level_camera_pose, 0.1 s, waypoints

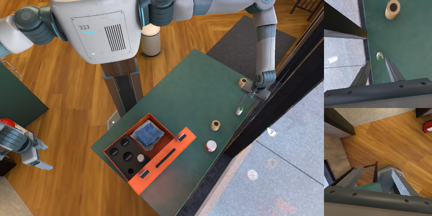R -559 920 255, 0 100 0, -46 0 89, 100. L 482 998 583, 0 100 -1, -80 0 60, 53. Base. Camera 1103, -1 87 49, 100 1 0
R360730314500600500454500589100 L620750396500600499420500560053 B500500500

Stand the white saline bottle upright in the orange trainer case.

R360730314500600500455500589100 L618751396499600499420500561053
